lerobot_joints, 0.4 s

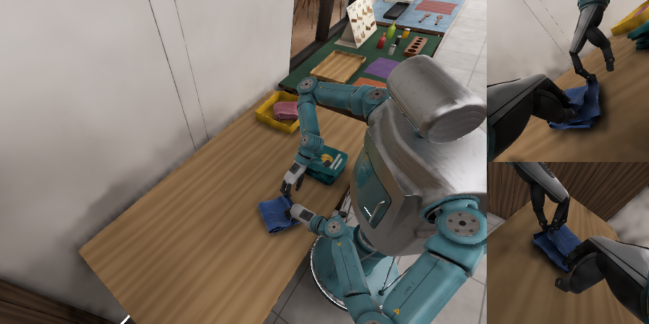R joints 78 55 -98 138 31 -58 67, 376 -113 848, -5 10 -99, 85 53 1, 30, tips 15 24 124, 21 68 125, 4 69 125. L joints 67 41 -98 131 -3 -52 78, 399 5 847, 23 -33 -92, -72 58 -38, 0, tips 15 -37 125, 20 -52 126, 4 -52 127. Torso joints 264. Base. Camera 548 473 1719, 3 -66 -75, -100 4 -7
{"right_j1.pos": 78.2, "right_j2.pos": 55.3, "right_j3.pos": -98.3, "right_j4.pos": 138.4, "right_j5.pos": 31.0, "right_j6.pos": -57.9, "right_j7.pos": 67.4, "right_grip.pos": 31, "right_thumb_x.pos": 15.1, "right_thumb_y.pos": 24.1, "right_thumb_z.pos": 124.4, "right_index_x.pos": 21.0, "right_index_y.pos": 68.5, "right_index_z.pos": 125.3, "right_middle_x.pos": 4.3, "right_middle_y.pos": 69.0, "right_middle_z.pos": 124.9, "left_j1.pos": 67.0, "left_j2.pos": 41.1, "left_j3.pos": -98.2, "left_j4.pos": 130.9, "left_j5.pos": -3.3, "left_j6.pos": -51.8, "left_j7.pos": 78.0, "left_grip.pos": 0, "left_thumb_x.pos": 15.3, "left_thumb_y.pos": -37.1, "left_thumb_z.pos": 125.2, "left_index_x.pos": 20.3, "left_index_y.pos": -51.6, "left_index_z.pos": 126.0, "left_middle_x.pos": 4.3, "left_middle_y.pos": -52.3, "left_middle_z.pos": 126.7, "t1.pos": 264.3, "forward.pos": 0.0, "left.pos": 0.0, "turn_left.pos": 0.0}

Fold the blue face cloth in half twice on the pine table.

{"right_j1.pos": 85.6, "right_j2.pos": 55.9, "right_j3.pos": -98.6, "right_j4.pos": 138.3, "right_j5.pos": 43.2, "right_j6.pos": -57.0, "right_j7.pos": 61.1, "right_grip.pos": 31, "right_thumb_x.pos": 15.1, "right_thumb_y.pos": 24.2, "right_thumb_z.pos": 124.4, "right_index_x.pos": 21.0, "right_index_y.pos": 68.4, "right_index_z.pos": 125.3, "right_middle_x.pos": 4.3, "right_middle_y.pos": 68.8, "right_middle_z.pos": 124.9, "left_j1.pos": 66.8, "left_j2.pos": 41.0, "left_j3.pos": -98.3, "left_j4.pos": 130.6, "left_j5.pos": -3.4, "left_j6.pos": -51.6, "left_j7.pos": 78.1, "left_grip.pos": 0, "left_thumb_x.pos": 16.4, "left_thumb_y.pos": -54.0, "left_thumb_z.pos": 119.5, "left_index_x.pos": 19.6, "left_index_y.pos": -39.2, "left_index_z.pos": 121.6, "left_middle_x.pos": 4.7, "left_middle_y.pos": -44.6, "left_middle_z.pos": 122.7, "t1.pos": 265.5, "forward.pos": 0.0, "left.pos": 0.0, "turn_left.pos": 0.0}
